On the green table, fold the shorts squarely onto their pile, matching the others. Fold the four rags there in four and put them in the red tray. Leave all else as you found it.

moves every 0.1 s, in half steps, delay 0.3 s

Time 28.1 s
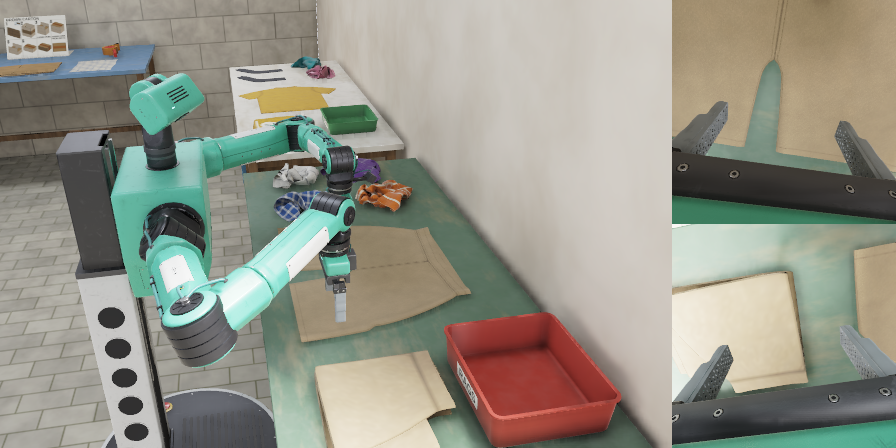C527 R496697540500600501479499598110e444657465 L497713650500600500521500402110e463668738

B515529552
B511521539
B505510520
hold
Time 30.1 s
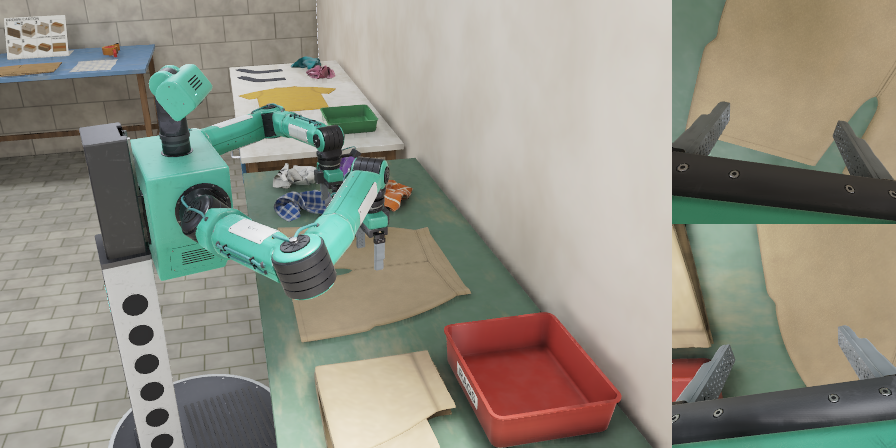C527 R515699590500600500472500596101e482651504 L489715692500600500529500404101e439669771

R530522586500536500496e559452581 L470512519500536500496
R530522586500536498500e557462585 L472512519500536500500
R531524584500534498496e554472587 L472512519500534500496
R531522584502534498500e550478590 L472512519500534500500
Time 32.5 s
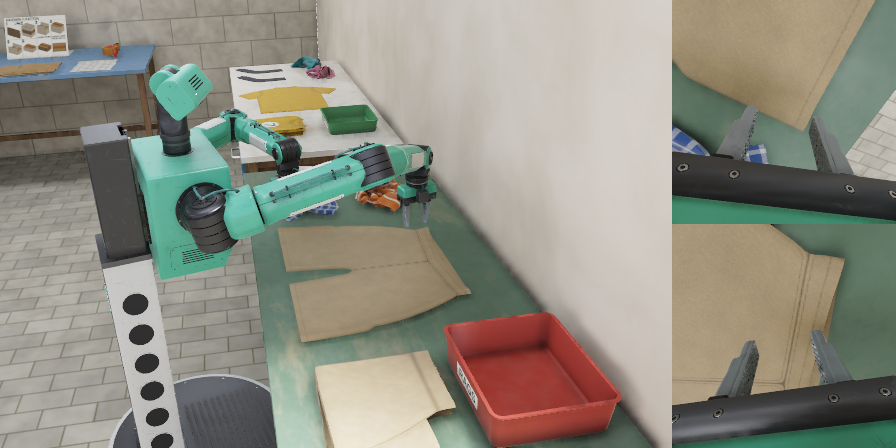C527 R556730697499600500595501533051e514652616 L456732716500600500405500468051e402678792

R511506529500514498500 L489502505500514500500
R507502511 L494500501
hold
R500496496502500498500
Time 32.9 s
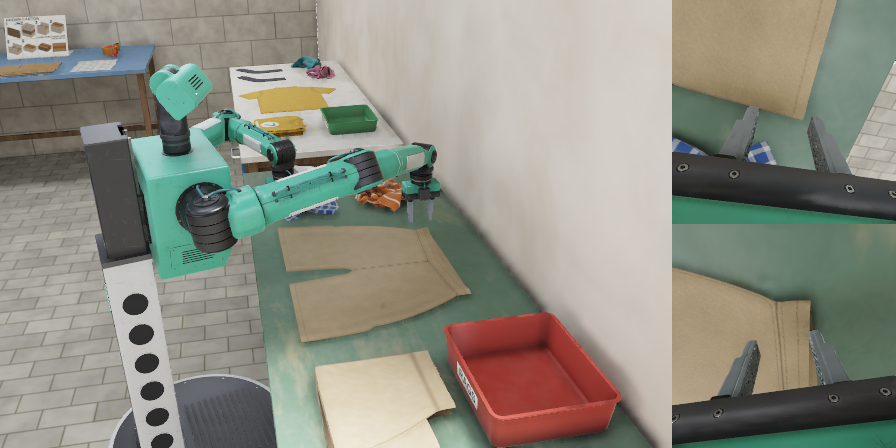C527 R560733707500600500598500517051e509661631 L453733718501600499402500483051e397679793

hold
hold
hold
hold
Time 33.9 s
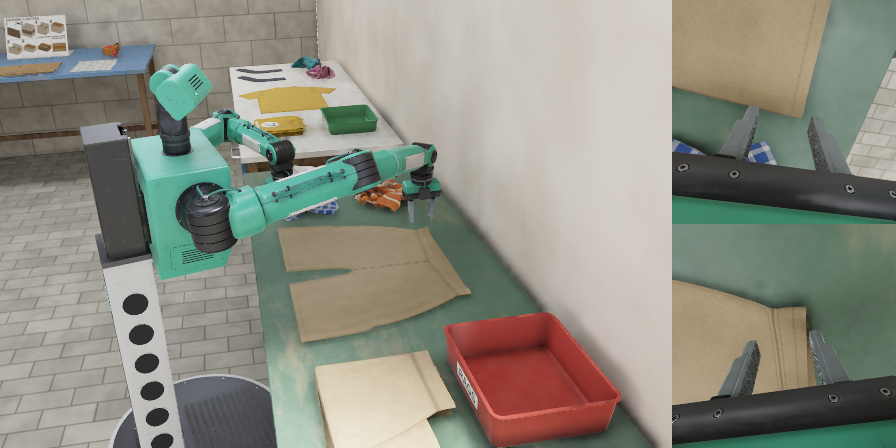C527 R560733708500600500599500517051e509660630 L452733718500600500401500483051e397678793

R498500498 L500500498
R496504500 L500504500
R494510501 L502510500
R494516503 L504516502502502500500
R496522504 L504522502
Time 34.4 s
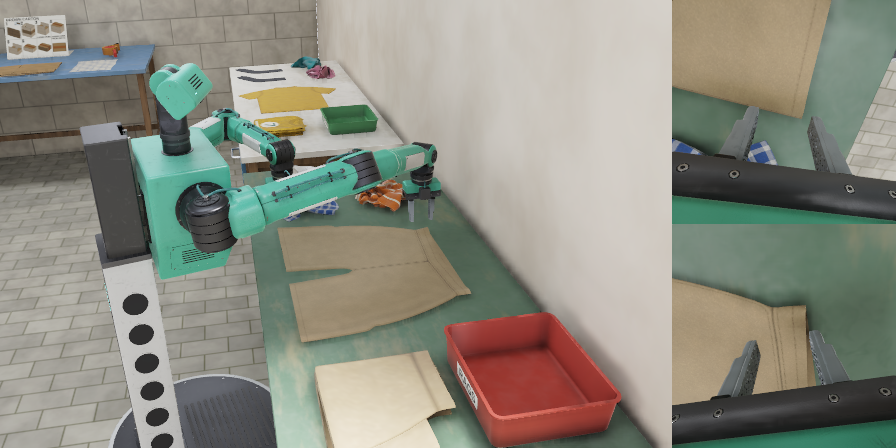C527 R560733708500600500599500517051e509661631 L453733718500600499401500483051e397678793

R496528504 L502528502
R494530501 L502530502
R494530499500500500500 L502530502
R496528498 L500528500500500502500
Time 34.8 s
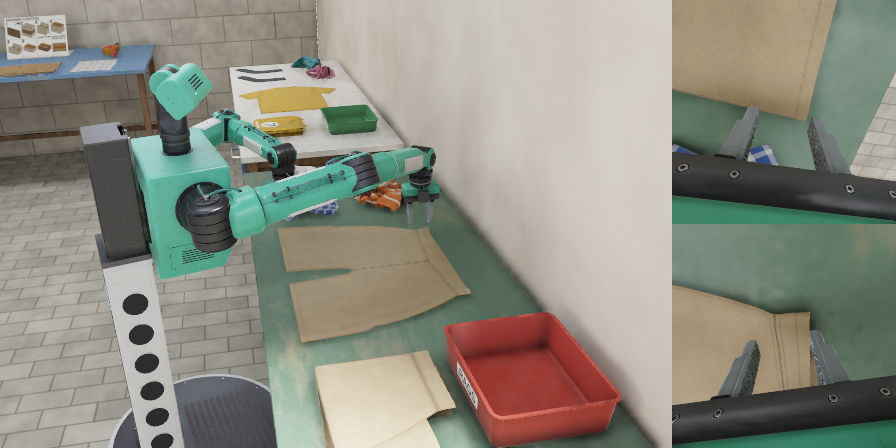C527 R559737709500600500599500517051e508664633 L453738719500600500401500484051e397680793

R498526498 L498524498
R498520498 L498520498
R496514496 L498514498
R496506496500500500497 L500508498502500498497
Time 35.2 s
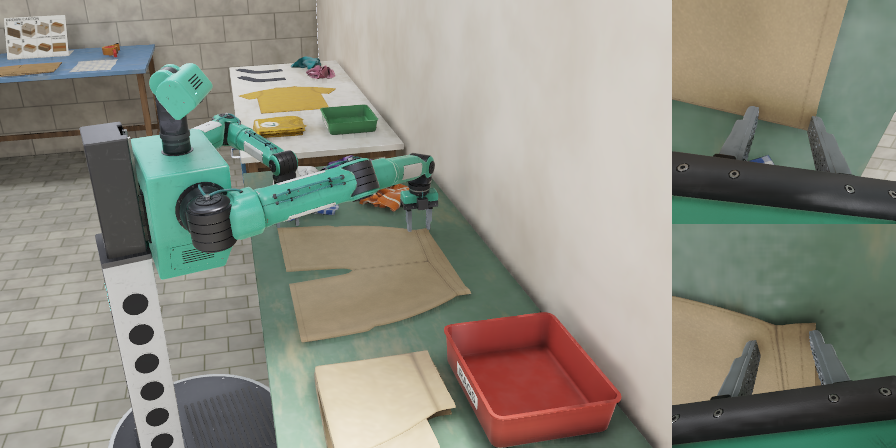C527 R559744710500600500599500516051e507668634 L454744720499600500401499484051e397683793

L500502498
L500500498500500500500
hold
R498506496
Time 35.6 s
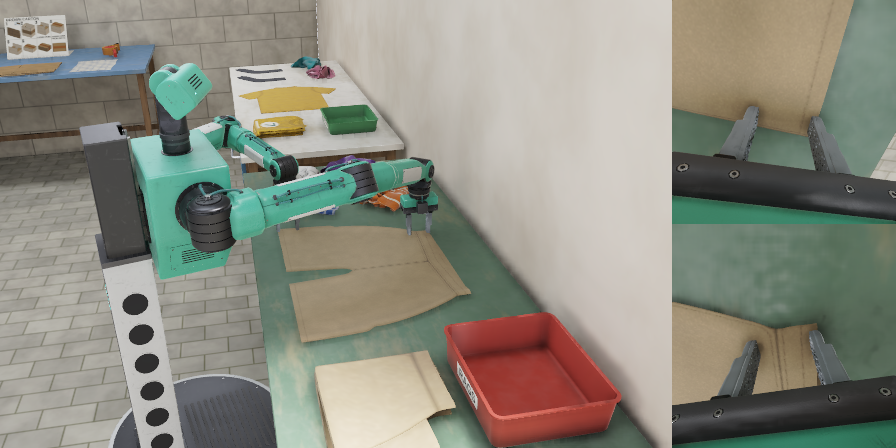C527 R559746710500600500599500516048e507669634 L454747720500600501401500484048e397684792

hold
hold
L498502498
hold
L500504498
L500506498
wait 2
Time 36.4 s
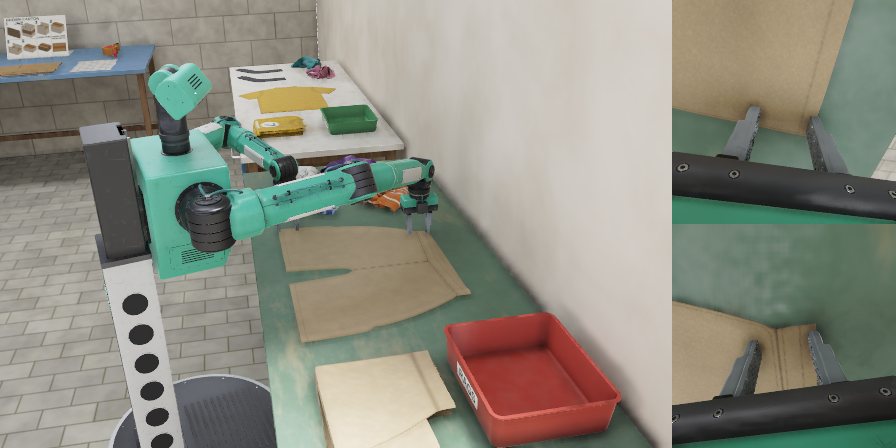C527 R559746710500600500599500516048e507670634 L454747720500600500401500484048e397684792

R496506498500500500493 L502506498500500500490
R493506495500500500490 L504506500500500500490
R491506495500500500492 L506506501500500500494
R491506495500500500490 L508506501500500500490
R490506497 L508506501
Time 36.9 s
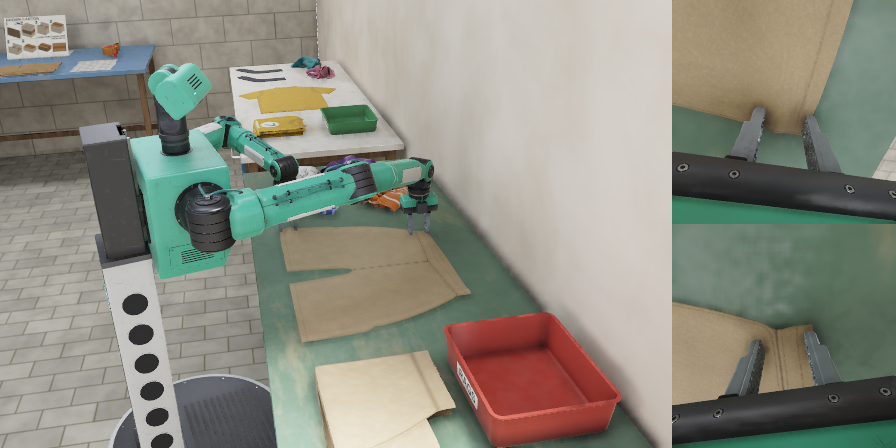C527 R558746709500600500599500516038e507669634 L454747720499600500401499484039e397684792

R490508497500500500490 L508506501502500500490
R488506497500500502490 L508506501
R491506495500500502494 L506506499500500500490
R491508495 L508506501500500498490
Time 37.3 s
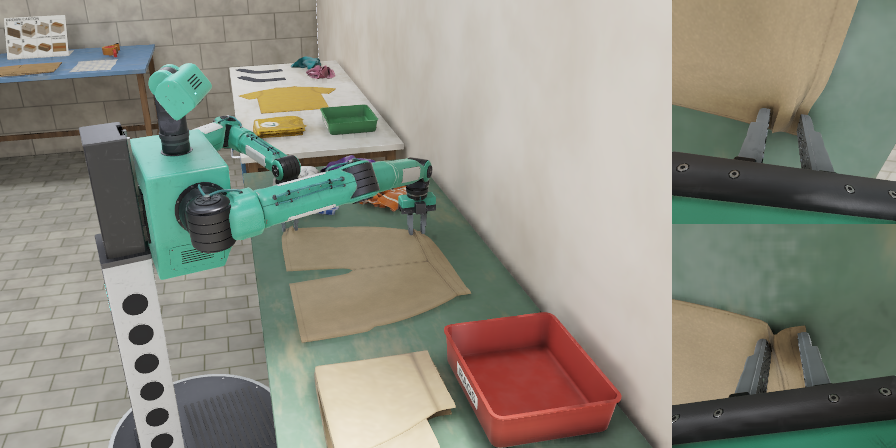C527 R557746709501600500599499516019e508668632 L456747720499600500401499484021e398685792

R491508495498500500493 L508506501500500498496
R489508495 L508506501
R490508497500500502495 L508506501
R489508495500500502495 L508506501502498500500
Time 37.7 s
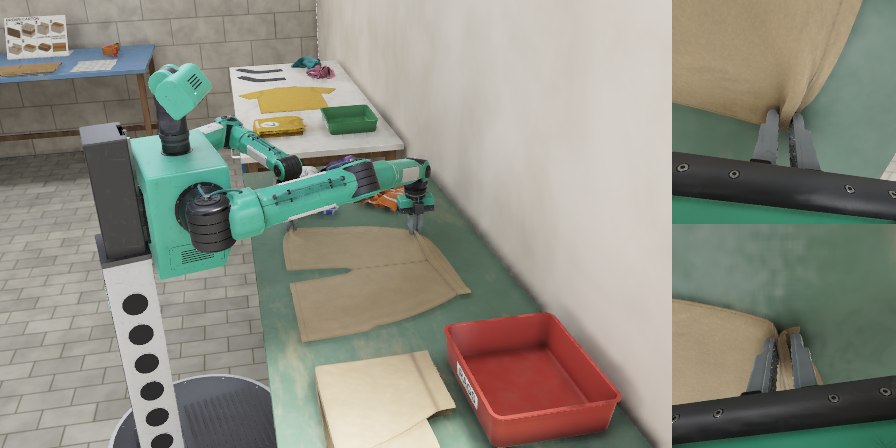C527 R555746709501600500599499516010e509667632 L457747720500600500401500484009e398685792

R491508495 L508506499
hold
hold
R494508497500498502490
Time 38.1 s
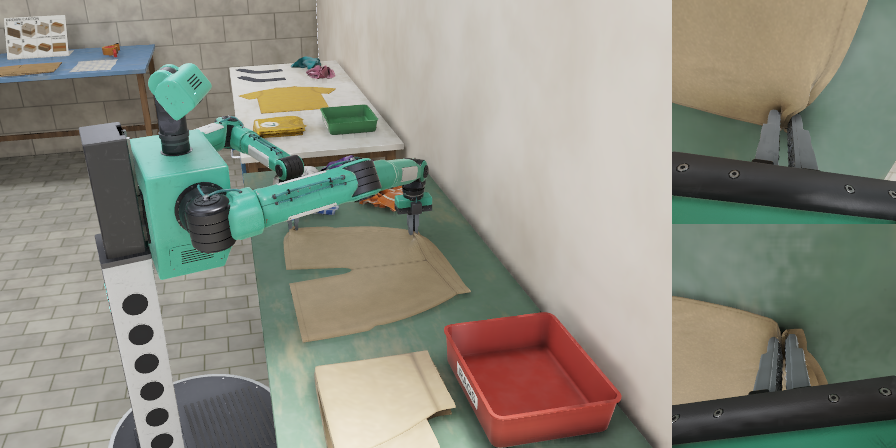C527 R554746709501600500599499516005e509666630 L458747720499600500401500484009e399685792

hold
R496508498500500502500
hold
hold
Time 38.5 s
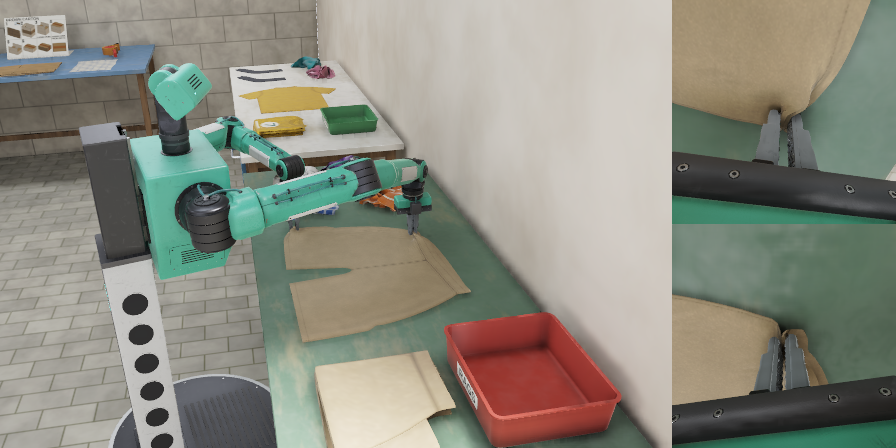C527 R554746709501600500599499517004e510666630 L459747720500600500401500484009e399685792

R496504496 L502498496
R497498494 L503488490
R497488490502500502500 L504474484500500500495
R498478486504500500500 L503460476e523482497
R500470484506500501500 L502448468e531476494
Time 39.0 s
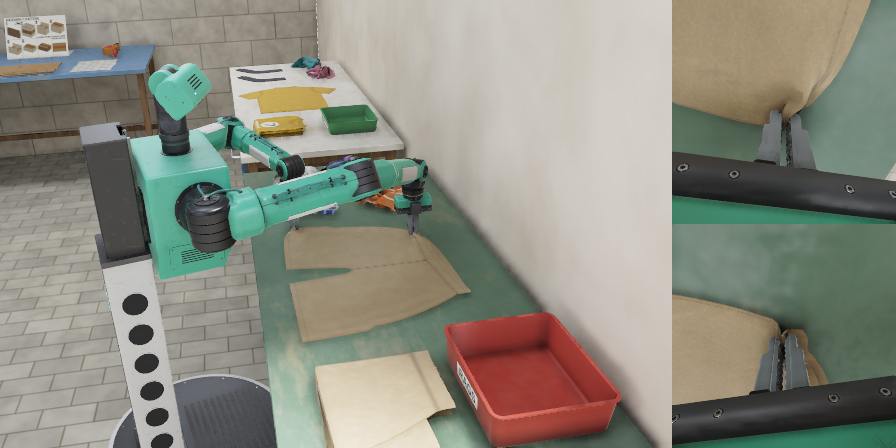C527 R554746709500600500599500516004e510665630 L459746720500600500401500484006e400685791

R500468482508500501500e509476477 L502442466502500500500e536474488
R502470482508500501500 L504442464504500500500
R502472482508500501500 L506444462
R502476480508500503500 L507444459504500500500
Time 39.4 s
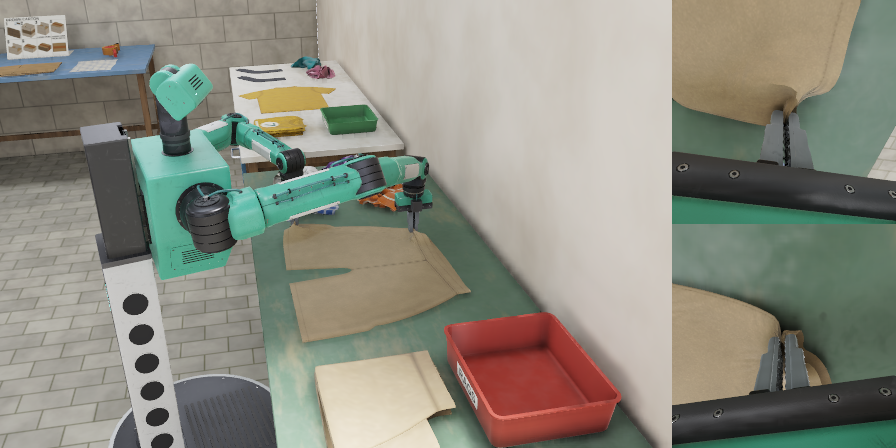C527 R554741706500600504599500517004e512660624 L460736715499600501401500484004e406680790

R502476480508500503500 L507444459504500500500
R500476482508500501500 L505446458504500500500
R500474482508500501500 L505446460504500500500
R500474484508500501500 L505446460504500500500
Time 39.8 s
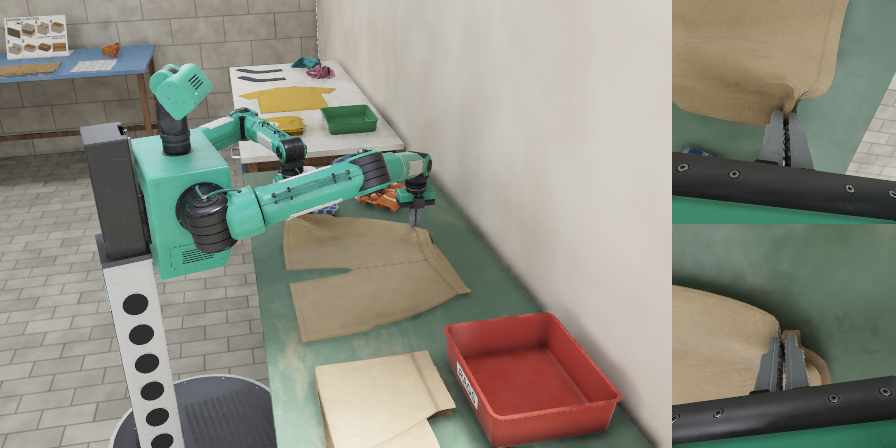C527 R555736703498600509599500517004e515656617 L461725707499600503401500484004e417675786

R502476482508500503500 L507446459504500500500
R500478484508500503500 L507448459506500501500e550462466
R502476484508500501500 L505448458506500501500e545438463
R500474484508500501500 L505446456504500500500e536426464
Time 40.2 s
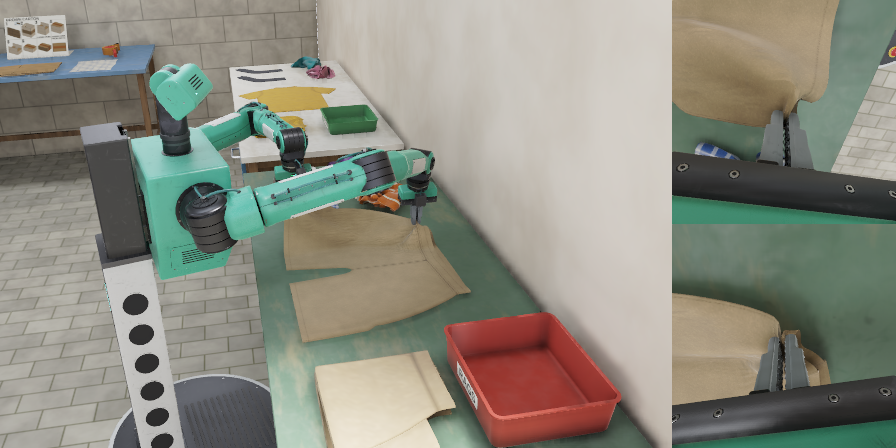C527 R555731699497599515599500517004e517652610 L463714698499600506401500484004e427668780

R500474484508500501500 L505446456504500500500e535434462
R500476486508500501500 L505448456506500503500e535442460
R502478486508500501500 L507450457506500503500e529430455
R502478484508500503500 L507452455506500501500e528434453
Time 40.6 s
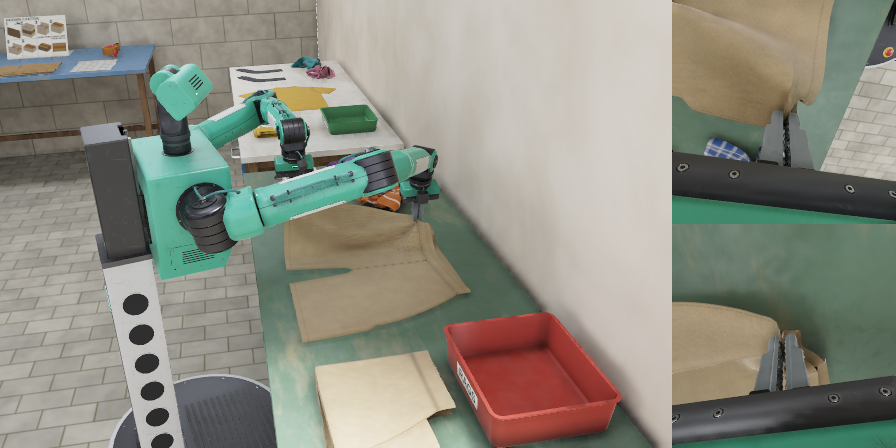C527 R555725696497598521599500517004e518650603 L464701689498599511401500484003e436654772

R500476482510500503500 L505452454506500499500
R500478484508500501500 L503460456504500500500
R499482488506500501500 L504466462504500500500e517458460
R499488492504500500500 L503474472504500500500e506454466
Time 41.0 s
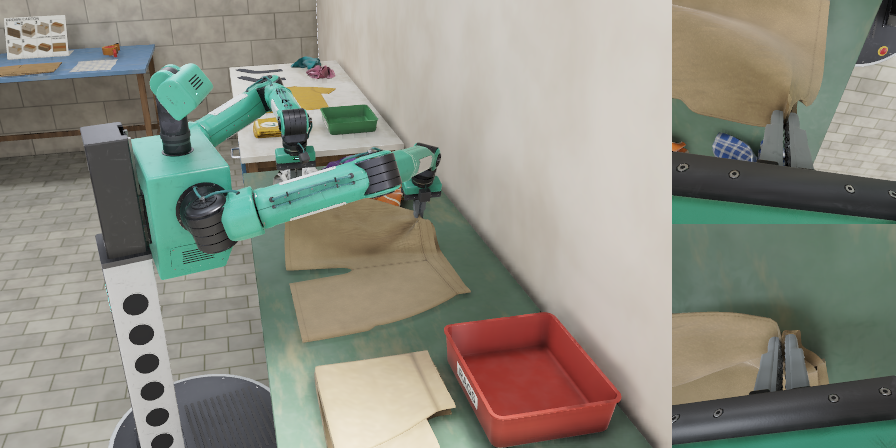C527 R556721693495596526599500517004e519648597 L466693680497599515401500484003e442641762

R499492494504502500500 L500480482e501464476
R498494496 L499490490e499484490
R498496498500500500500
hold
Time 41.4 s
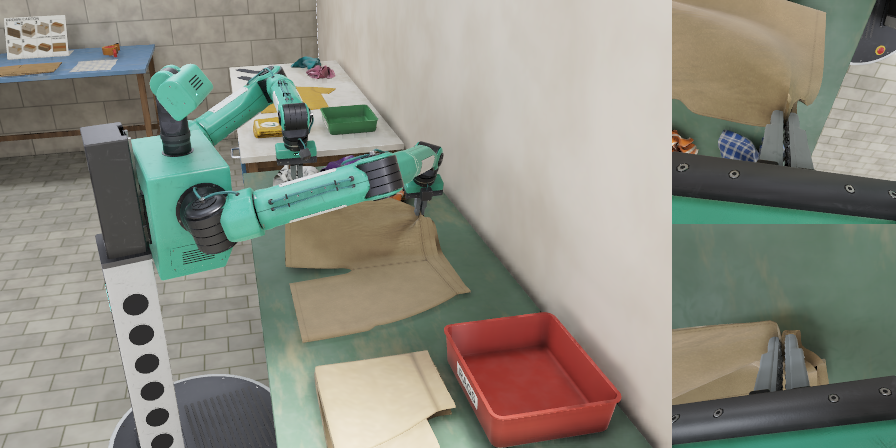C527 R556719691495595530599500517004e519648592 L467687674497598518401500484003e445632755

hold
hold
L496498500
R498498502 L494498501
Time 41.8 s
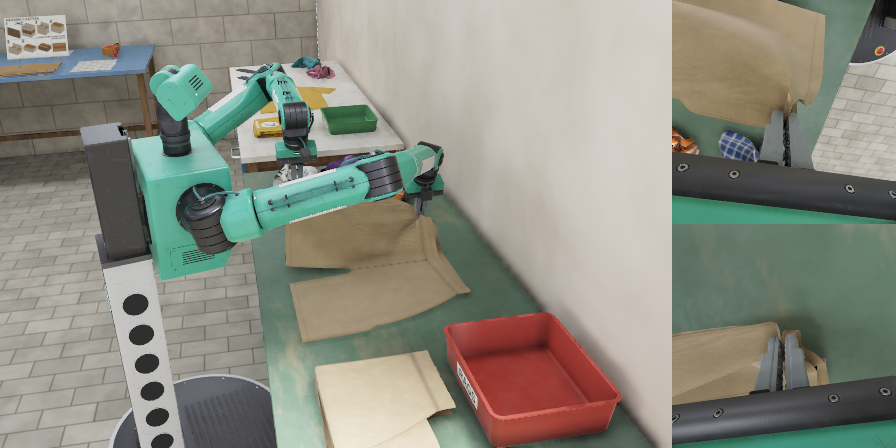C527 R556719691495595530599500517004e519648592 L467687674497598517401500484003e444631754

hold
R496498502
hold
hold
hold
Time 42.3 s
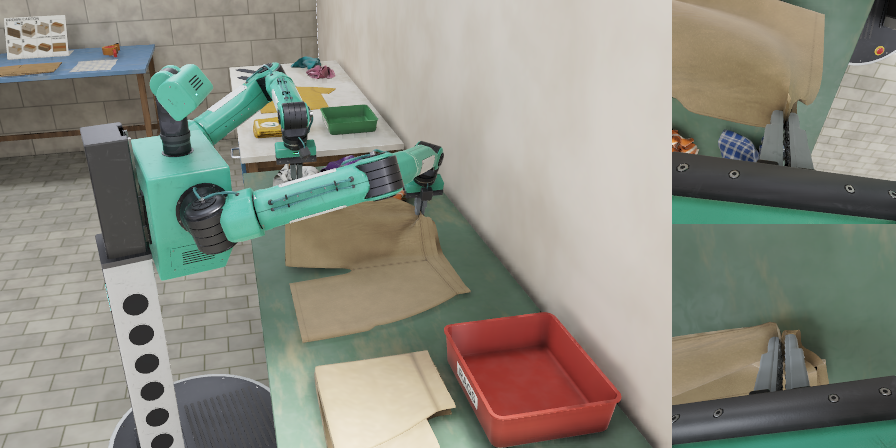C527 R556719691495595530599500517004e519648592 L466687674497598517401500484003e444631754

hold
hold
hold
hold
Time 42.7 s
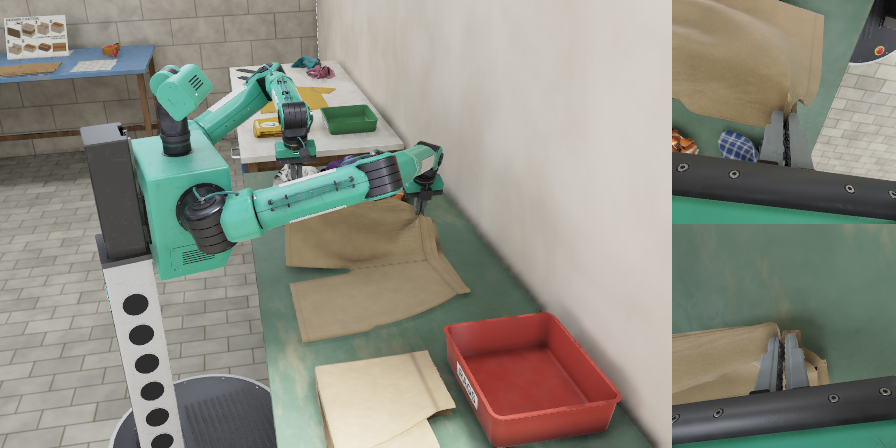C527 R556719691495595530599500517004e519648592 L466687674497598517401500484003e444631754

hold
B500499500
B498492500
B495480500
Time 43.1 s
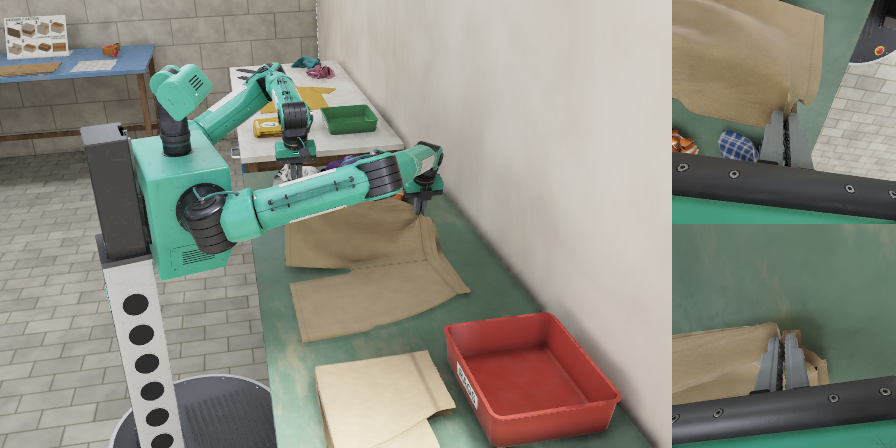C527 R556719691495595530599500517004e519648592 L466687674497598517401500484003e444631754

B492466501
B489454501
B487445500
B486440500
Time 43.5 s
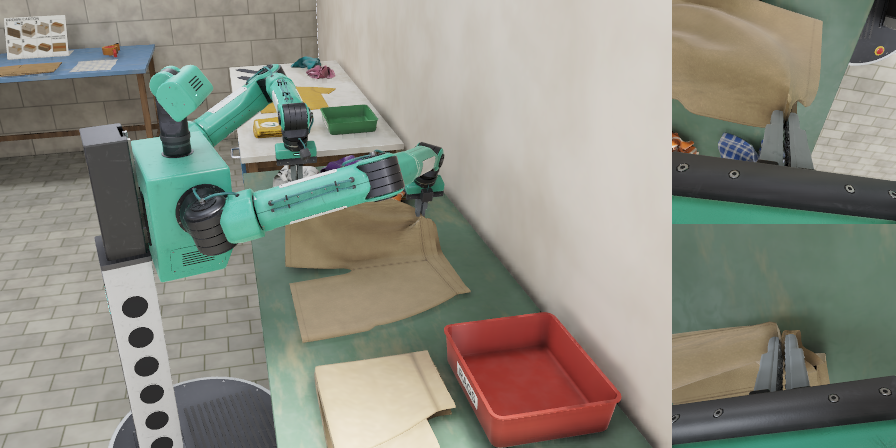C527 R557719685495595530599500517004e520648585 L467687668497599517401500484003e445631747

B485439501
B485440501
B487446500
B489454500
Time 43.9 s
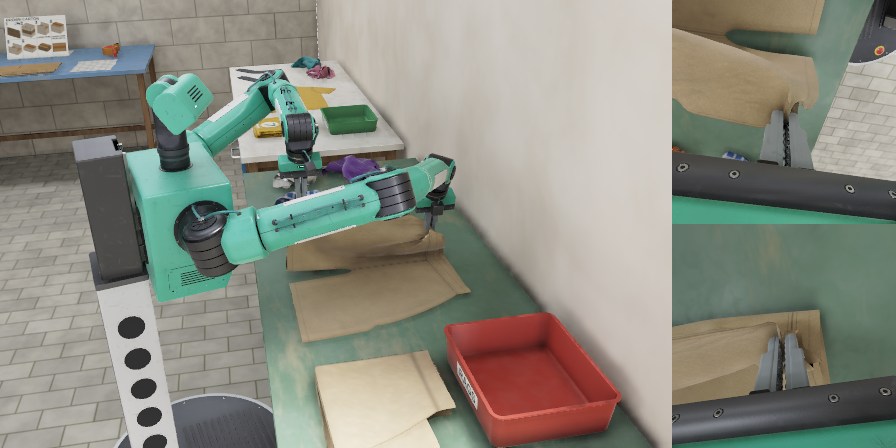C527 R562719660495595530599500517004e525648560 L472687642497598517401500484003e449631722

B491465500
B494478500
hold
hold
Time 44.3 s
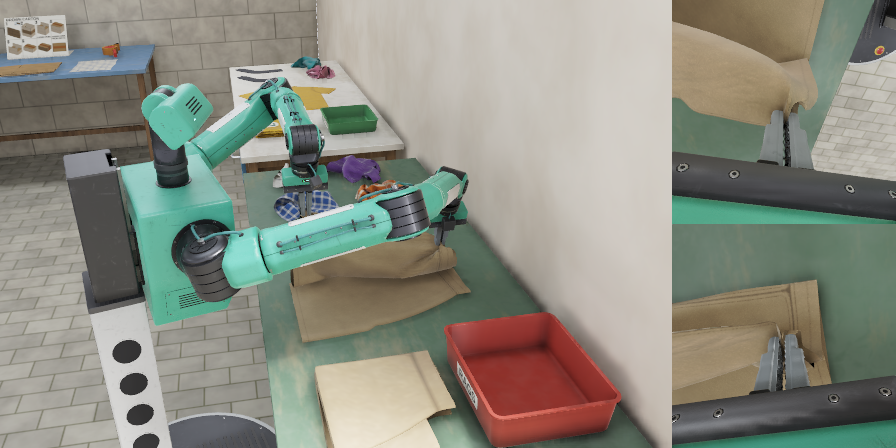C527 R565719639495595531599500517004e528648541 L476687621497598518401500484003e453631702

hold
hold
hold
hold
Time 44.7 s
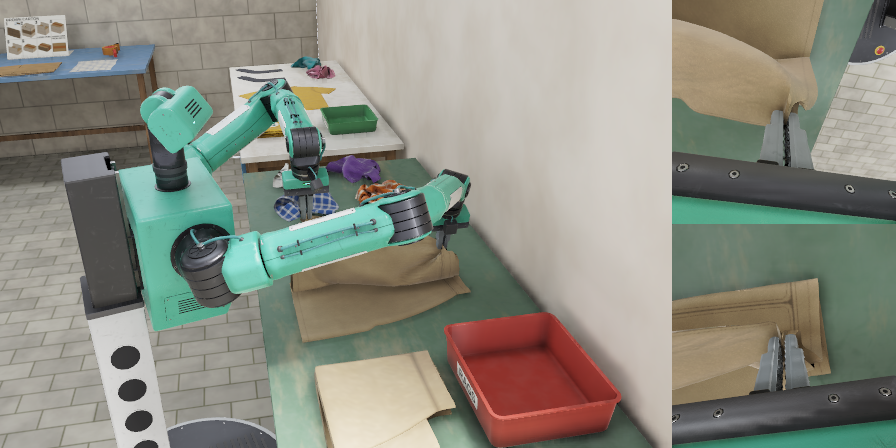C527 R565719638495595530599500517004e529648539 L476687621497599517401500484003e453632701

hold
hold
hold
hold
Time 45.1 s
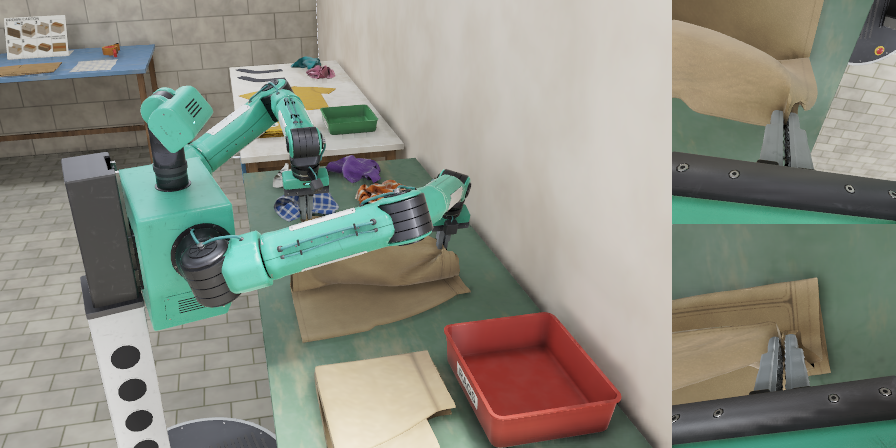C527 R565719637495595530599500517004e529648538 L476687620497598517401500484003e453631700

hold
hold
hold
hold
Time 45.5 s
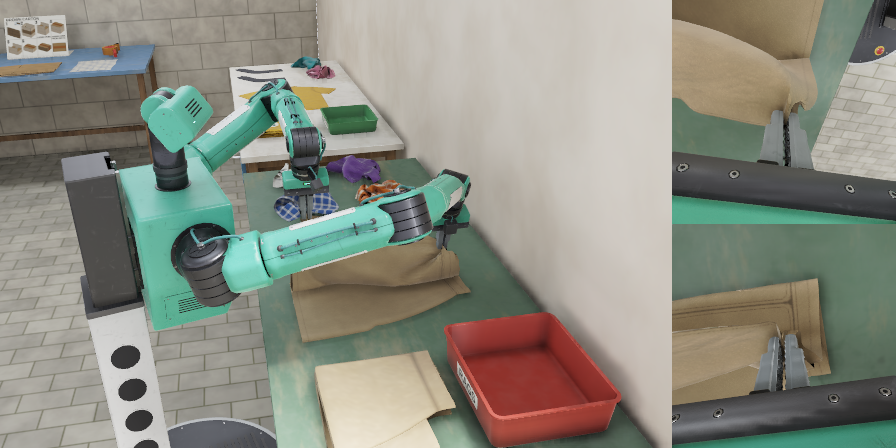C527 R565719637495595530599500517004e529648538 L476687620497598517401500484003e453631700

hold
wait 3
R498492504504500500500 L496492504504500500500
R497484510508500501500 L495486509506500501500
R494474517512500501500 L494476517510500501500e485468494
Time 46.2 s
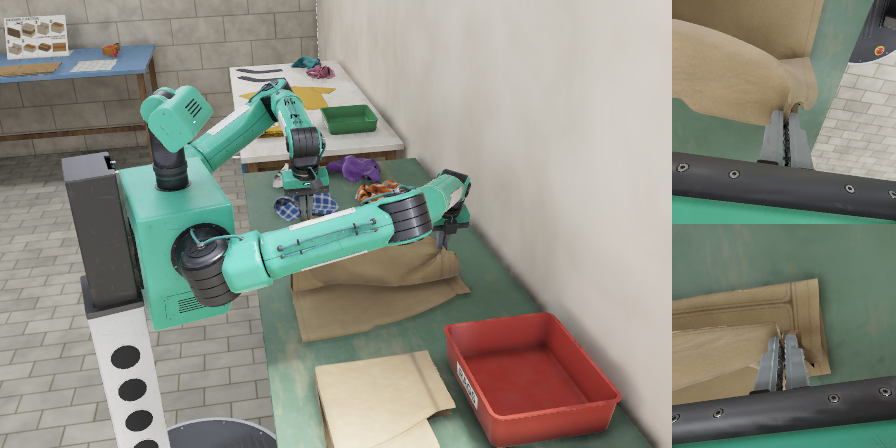C527 R565719637495595530599500517004e529648538 L476687620497598517401500484003e453631700

R493468525516502502500 L493470525516500502500e473444489
R492462531520502502500 L490462531520500502500e466430484
R492458537522500503500 L490460537522500505500e462430481
R491456539524500505500 L491460541524500505500e460432479
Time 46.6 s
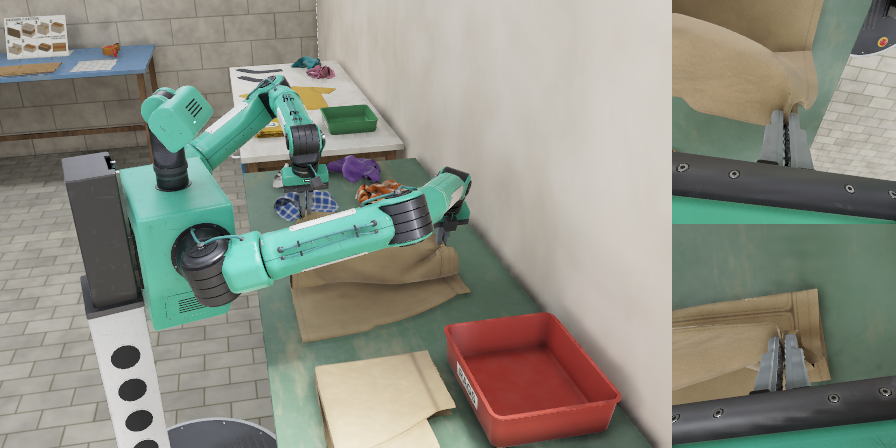C527 R565714641494592538599500517004e529648537 L475683624496597525401500484003e450624699

R491458541526500505500 L491462541526500505500e463438476
R491458541530500505500 L489462541528500503500e463438470
R491458541534500504500 L489462541530500503500e464440464
R489458543536502506500 L489464543532500506500e466442460
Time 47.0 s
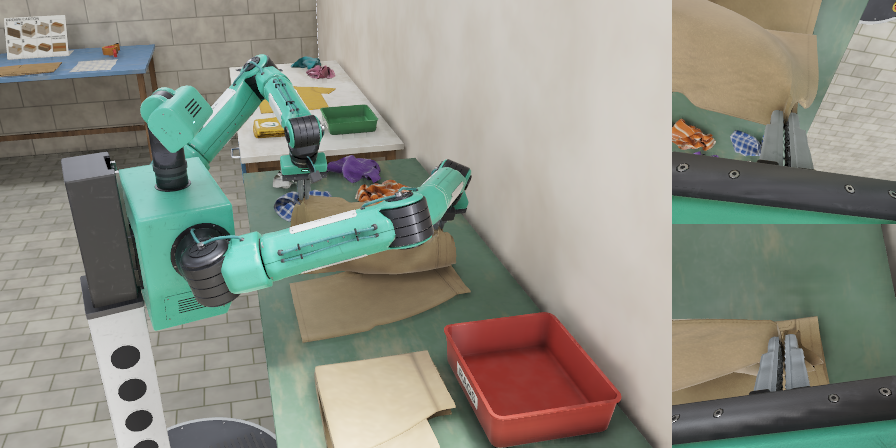C527 R563706649491585552599500517004e529650536 L474675632493591540401500484003e442610694

R489464543536500506500 L489470543532500506500e469448458
R491478545534500506500 L490482547530500505500e471454458
R490496547532500504500 L490496549530500503500e477462459
R488512549530500503500 L488512549528500503500e485470458
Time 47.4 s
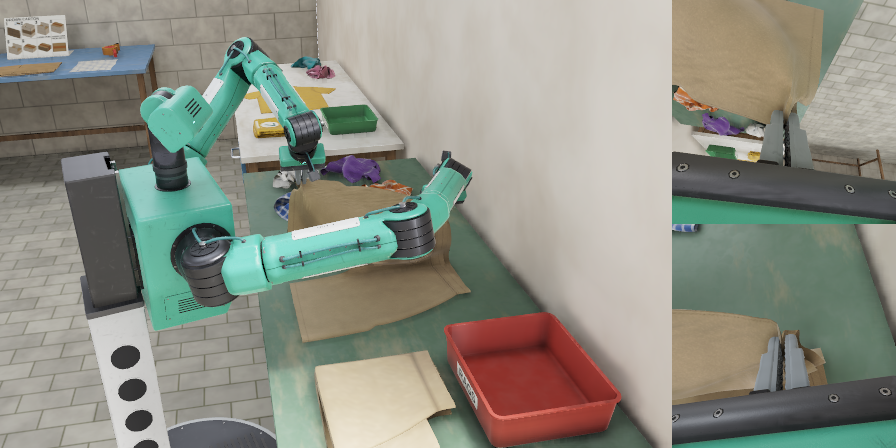C527 R562697658488569571599500516004e531655534 L472669641490580559401500484003e434597687

R489524547526500503500 L489524545526500505500e495478459
R489530539518502504500 L492528537518500502500e505492474
R492530531512502501500 L493528527510500501500e511504493
R494524519506500501500 L494522517504500500500
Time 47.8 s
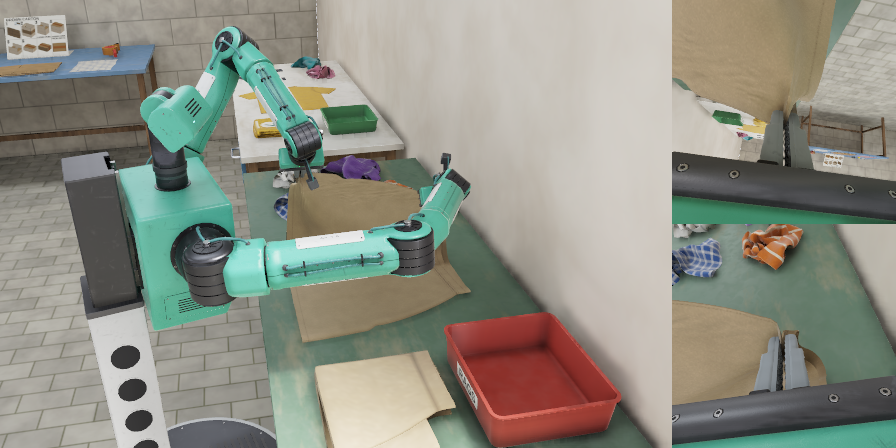C527 R560699668486552584599500517004e531667536 L470671651488566574401500484003e429590678

R495516511 L495516509502500500500
R495506505502500500500
hold
hold
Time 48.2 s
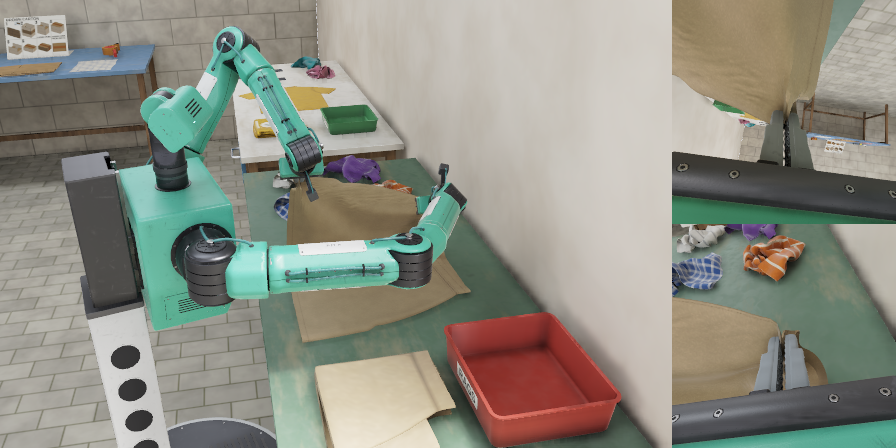C527 R560705673486547587599500516004e531674539 L470676656487562577401500484003e431591677

hold
hold
hold
hold
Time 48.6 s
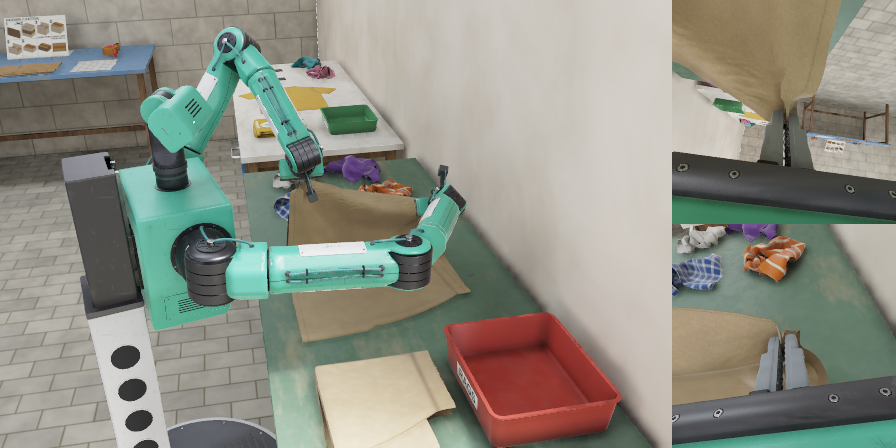C527 R559705673486547587599500516004e531674539 L470676656487562578401500484003e431591677

L498500498
hold
hold
L498498500
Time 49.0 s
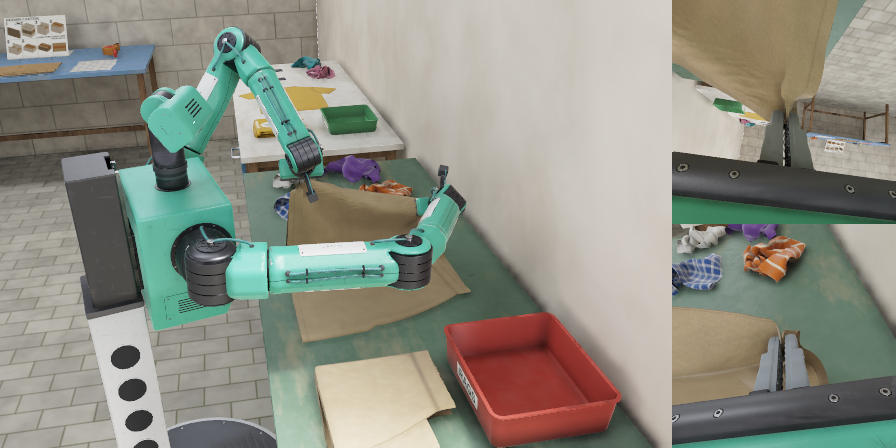C527 R559705673486547587599500516004e531674539 L470676656487562577401500484003e431591677

hold
hold
hold
hold
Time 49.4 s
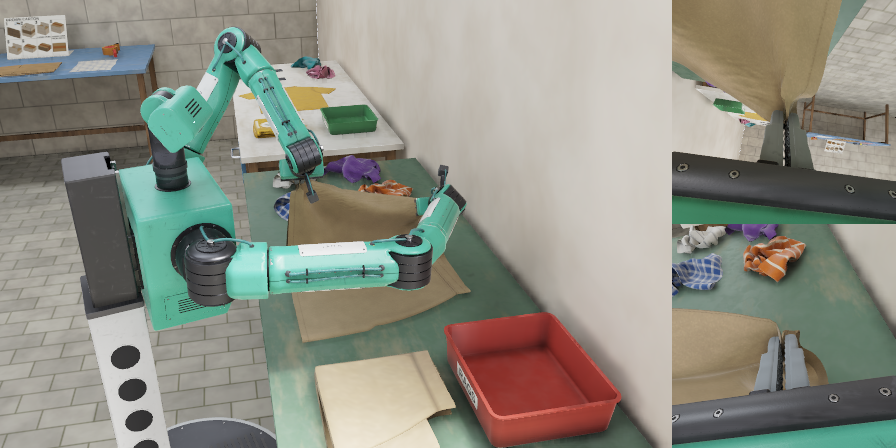C527 R559705673486547587599500516004e531674539 L470676656487562577401500484003e431591677

hold
hold
hold
hold
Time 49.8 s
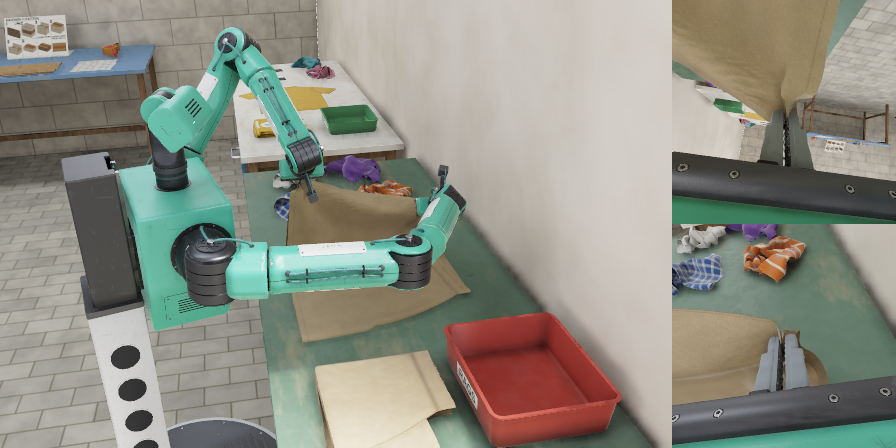C527 R559705673486547587599500516004e531674539 L470676656487562577401500484003e431591677

hold
hold
R498498502 L498498502
R495498507 L495498505 B499498499
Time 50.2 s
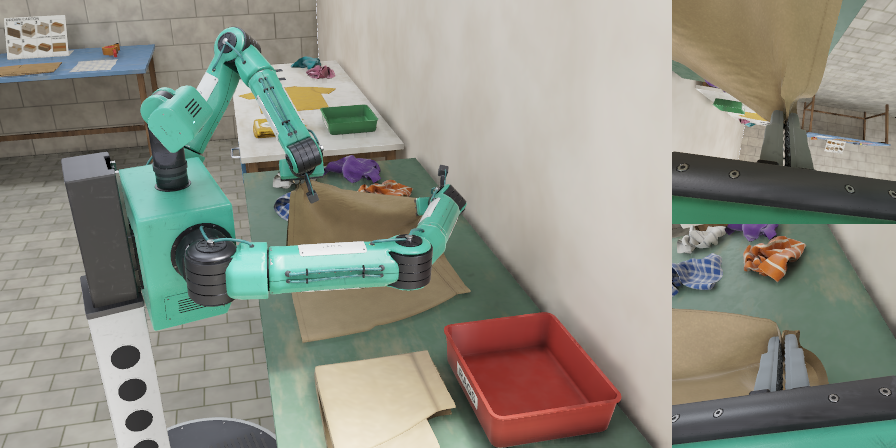C527 R559705673486547587599500516004e531674539 L470676656487562577401500484003e431591677

R494498513 L493498511500498500500 B499496498
R492496517500498500500 L492498513 B498494497
R491496523 L492498517502498500500 B498493495
R488498531500498500500 L489498523 B497491494
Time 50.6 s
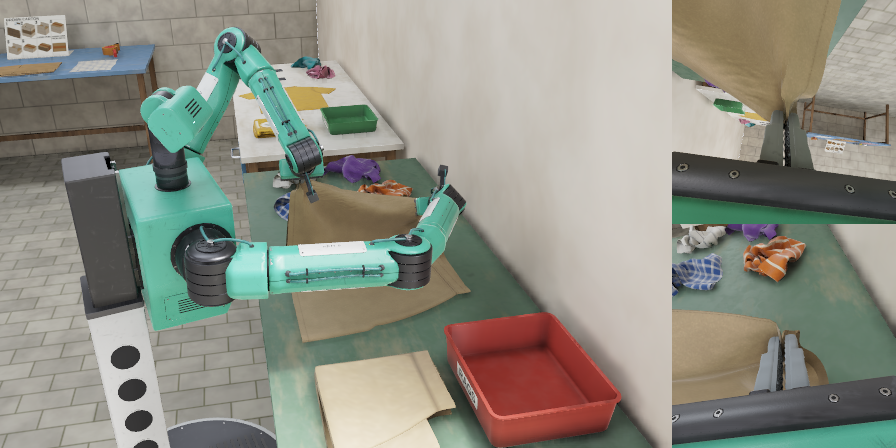C527 R559705673486547587599500516004e531675540 L470676656487562577401500483003e431591677

R488496535 L487498527500498500500 B497489494
R483496540500498500500 L488498531500496500500 B496488494
R485496545500498500500 L486498535500496500500e481502526 B496487493
R482498548500496500500 L486498537500496500500 B495486492
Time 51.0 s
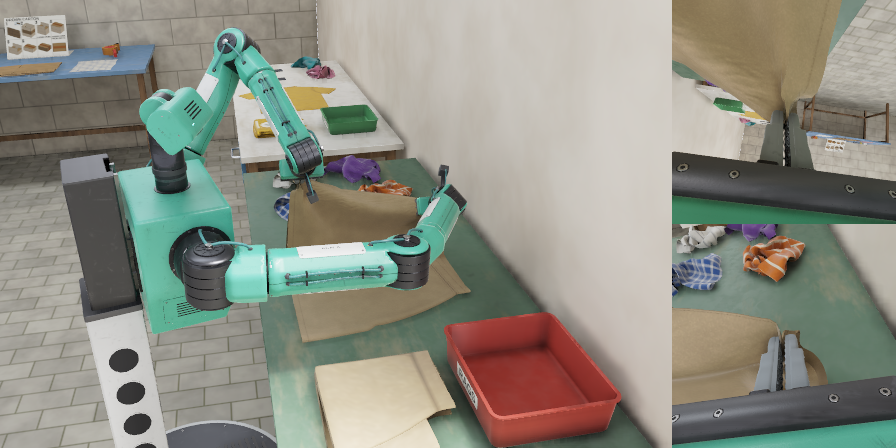C527 R559705673486547587599500516004e530675540 L470676656487562578401500484003e430592677

R482496550 L483498538 B495485492
R482498550500498498500 L483498538500496500500 B495484491
R482498552500498498500 L483498540 B495484491
R482498552500496500500 L485498541502496500500 B495484491
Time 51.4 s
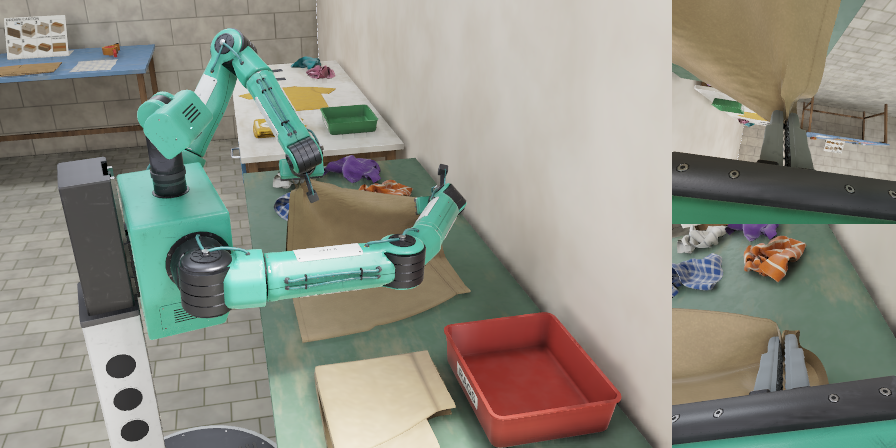C527 R559705674485547587599500516004e527676542 L470676656487562578401500484003e428592676

R482496552 L483498540 B495484491
R480496550500498500500 L483498540500496500500e472506529 B495484491
R482498548502498498500 L485498539500496500500 B496485492
R483496546502496498500 L486496535 B496486492
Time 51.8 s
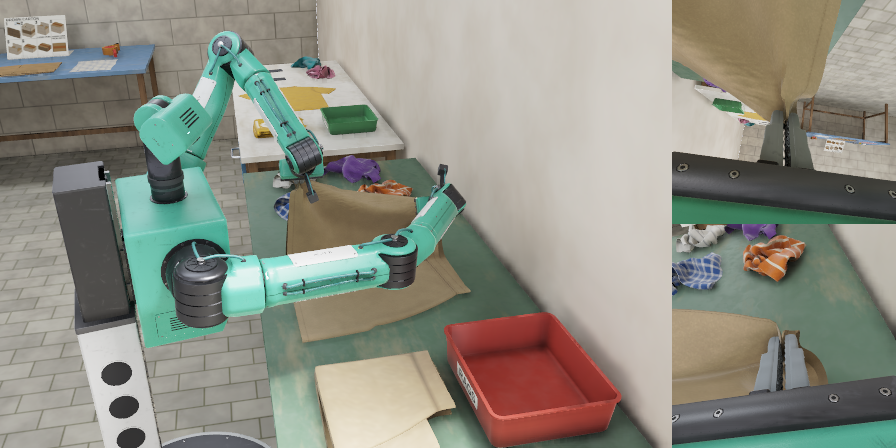C527 R559705674485547587599500516004e522676544 L470676656487562578401500484003e426594676

R485498543500498500500 L488498533500498498500 B496487493
R488496537500498500500 L486498531500496500500 B496488493
R486496533 L487496525 B497490494
R489496527500498500500 L490498521 B497491495
